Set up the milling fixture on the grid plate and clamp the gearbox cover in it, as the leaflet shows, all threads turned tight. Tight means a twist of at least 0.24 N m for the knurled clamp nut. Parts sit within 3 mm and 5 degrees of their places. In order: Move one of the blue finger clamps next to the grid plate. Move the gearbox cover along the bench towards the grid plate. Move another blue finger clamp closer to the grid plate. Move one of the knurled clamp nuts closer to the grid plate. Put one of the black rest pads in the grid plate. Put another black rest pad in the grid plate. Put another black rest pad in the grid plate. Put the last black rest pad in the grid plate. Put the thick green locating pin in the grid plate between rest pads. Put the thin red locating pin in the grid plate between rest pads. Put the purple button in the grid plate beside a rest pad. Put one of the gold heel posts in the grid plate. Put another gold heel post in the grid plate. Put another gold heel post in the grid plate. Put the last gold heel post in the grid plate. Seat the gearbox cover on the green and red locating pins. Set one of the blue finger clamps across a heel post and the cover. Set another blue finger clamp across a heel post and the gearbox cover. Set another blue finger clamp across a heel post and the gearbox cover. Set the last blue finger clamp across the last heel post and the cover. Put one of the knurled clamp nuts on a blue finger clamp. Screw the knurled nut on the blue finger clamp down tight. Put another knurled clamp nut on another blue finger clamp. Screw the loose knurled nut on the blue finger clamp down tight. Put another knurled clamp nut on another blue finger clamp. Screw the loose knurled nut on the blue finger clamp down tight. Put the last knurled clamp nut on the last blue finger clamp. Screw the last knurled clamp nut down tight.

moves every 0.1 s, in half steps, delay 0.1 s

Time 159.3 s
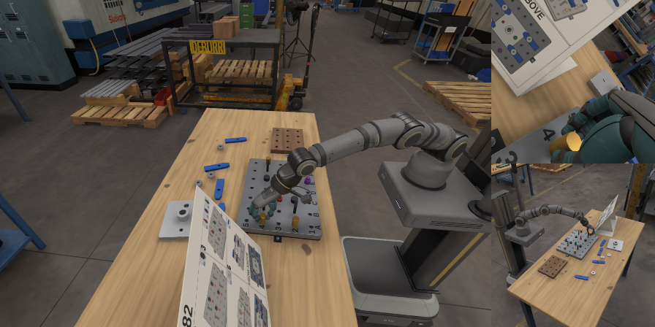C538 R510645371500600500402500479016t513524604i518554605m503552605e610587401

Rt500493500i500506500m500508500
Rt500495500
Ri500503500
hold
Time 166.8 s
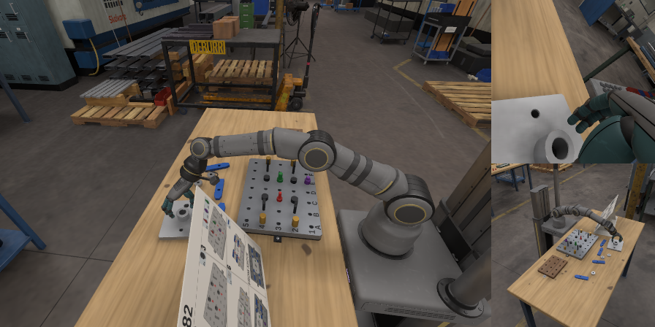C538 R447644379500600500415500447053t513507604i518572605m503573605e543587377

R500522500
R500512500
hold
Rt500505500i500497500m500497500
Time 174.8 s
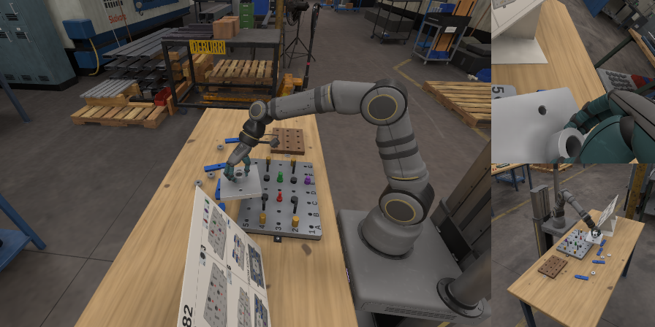C538 R498626399507600500412506453030t512516604i516559605m503561606e580553375

R637486532500514508500
R633496531501512507500
R616510527501512507500
R592522522501510504500
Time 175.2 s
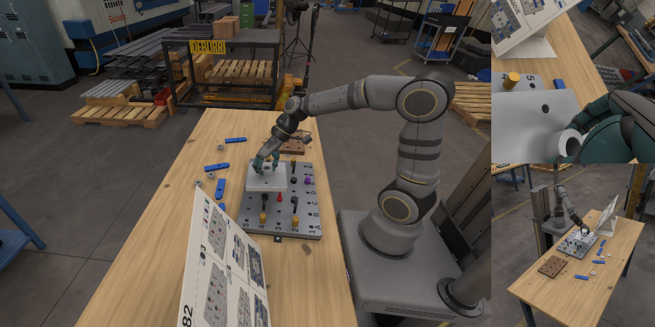C538 R518625404502600500409502459030t514516605i515559605m504560606e590549368

R559532514500506503500
R532534509500504503500
R513524505
R504510502
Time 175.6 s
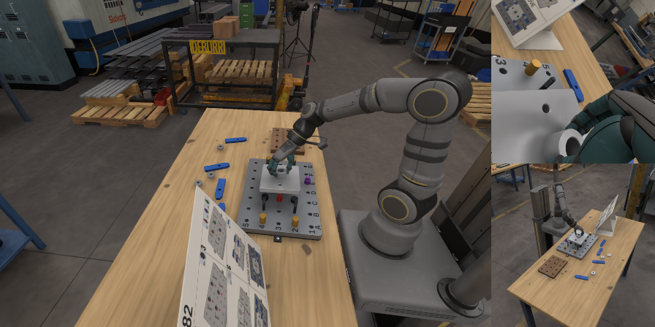C538 R528631406500600500407500463030t514516605i515558605m504560606e594548365

hold
hold
Rt502539483m500483493
hold
R500494500504500499500
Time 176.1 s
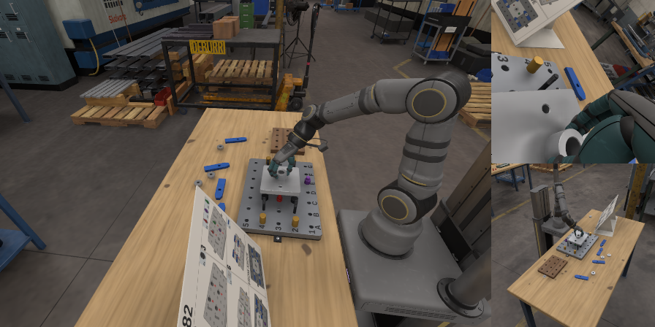C538 R528632406500600500407500463030t514516605i515558605m503560606e594548365

R500494497510500499500
R500496494513498499500
R500496492514498501500
R500496492511498501500
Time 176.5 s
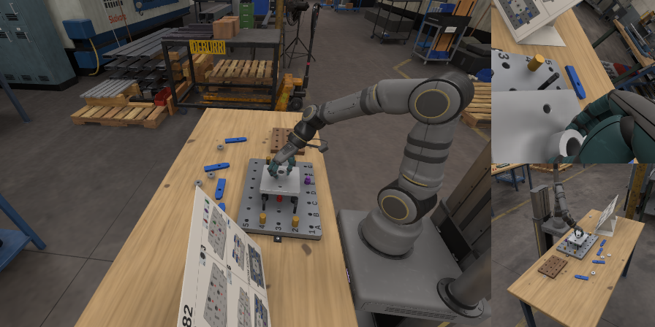C538 R528632406500600505407502462030t513517605i515559605m502560606e595547363

Rt501539483
hold
hold
hold
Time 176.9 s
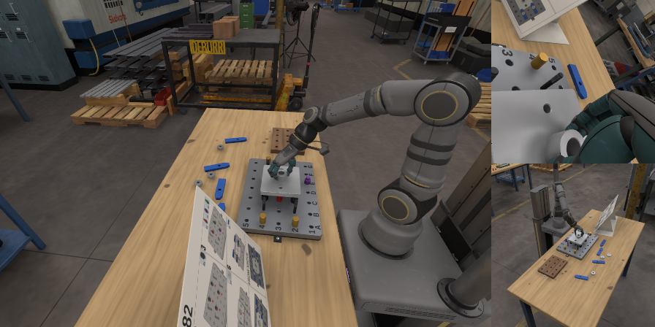C538 R528632405500600509408503462030t512517604i515558605m502560606e596547362

R500494500504498499500
R500494497507498502500
R500500497507498502500
R500504497504498502500
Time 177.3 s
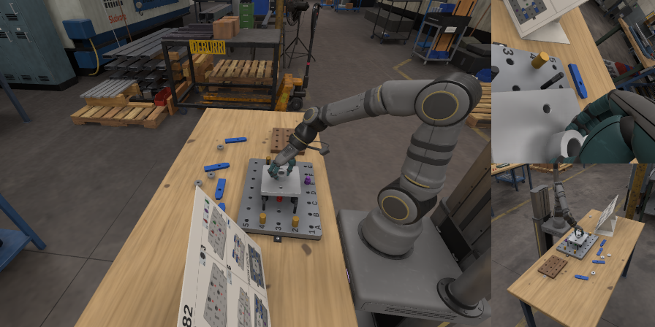C538 R528632405500599511408504461030t512517604i515558605m502560606e596547361

R500508500
R500510500t501539483
R500510500
R499510501
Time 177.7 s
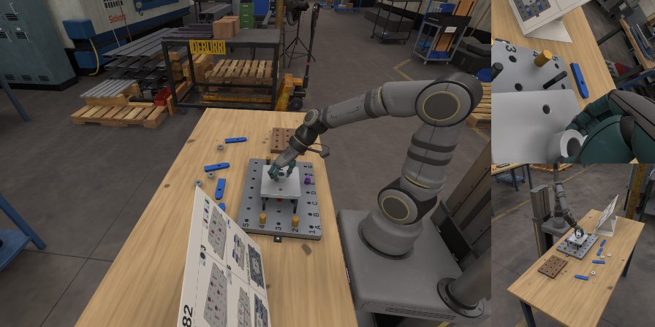C538 R528634405499599512408504461030t512517604i515559605m502560606e596547361

R500512503
R499510501
R500508500
R500512500t500529490i502482494m502488495
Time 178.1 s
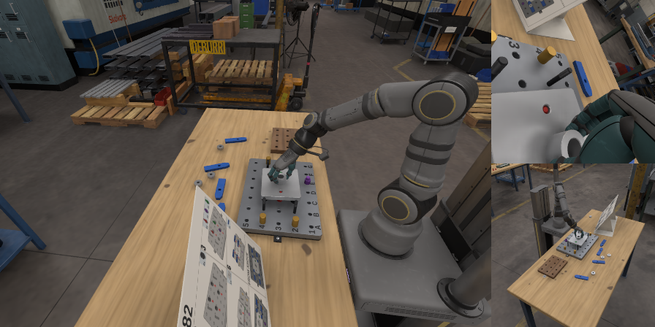C538 R528636405499599512408504461030t511517604i515559605m502560606e595547363

R500508500t500509499i501495499m501496499
R500504500t500499500i500501500m500501500
Rt499499500i499501500
Rt499499500i499502500m499502500
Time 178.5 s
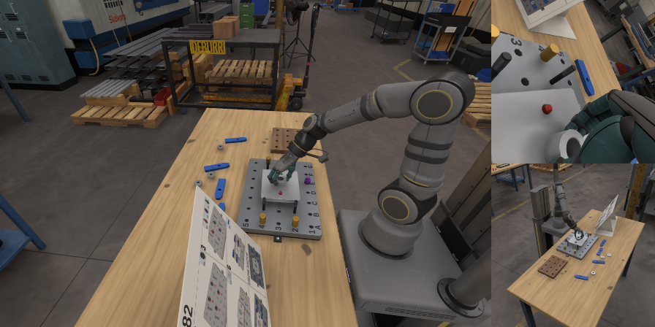C538 R528638405499599512408504461034t512514605i515560605m502562606e595547363

Rt499499500i499502500m500502500
Rt500494499i500506500m500506499
Rt501491499i501512500m501510499
Ri502512500m501509499
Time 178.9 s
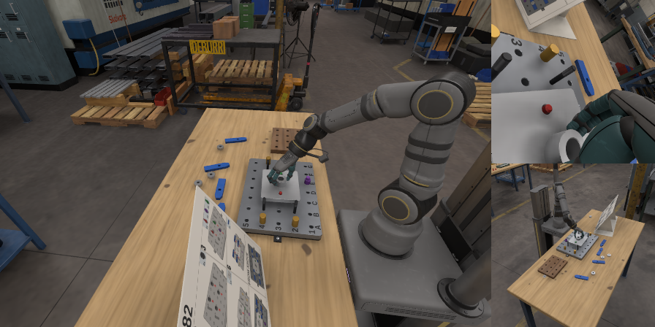C538 R528638405499599512408504461042t511511604i515564605m501566606e595547363

Rt501496500i502506500m502505500
Ri502501500
hold
R499492501t500506500i501495500m500495500
R499476501i501494500
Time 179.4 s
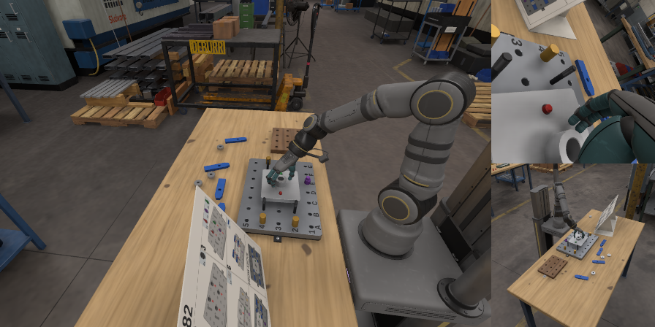C538 R528638405499599512408504461055t512505604i517572605m503573605e595547363

R491456502500504500500t500502500i500499500m500498499
R473440506497512500500t501510500i500494500m500497499
R444442510494518500500t500501500i500499500m500498500
R410464517493524501500t501507500i500495500m500497500
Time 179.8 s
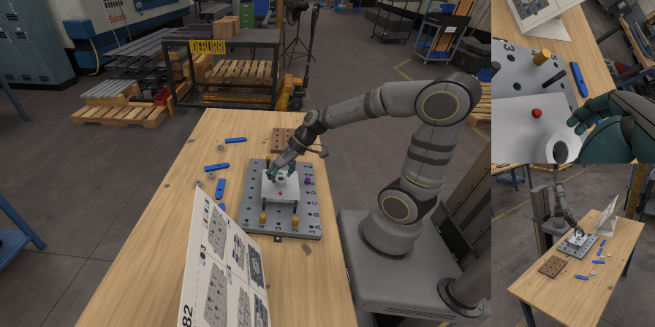C538 R527632405499599512407504463045t512510604i518568605m503569605e596547361

R384494521493526501500t500498500i500501500m500500501
R373518523493528501500
R370536523493530501500
R370546523494530503500
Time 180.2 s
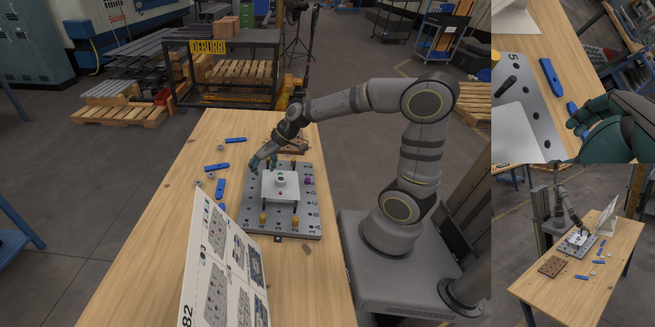C538 R511629408501600508403503476041t513513604i518566605m503567605e589549368

R371554522494530503500
R374558522494530505500
R384562521494528505500
R399562519496526504500
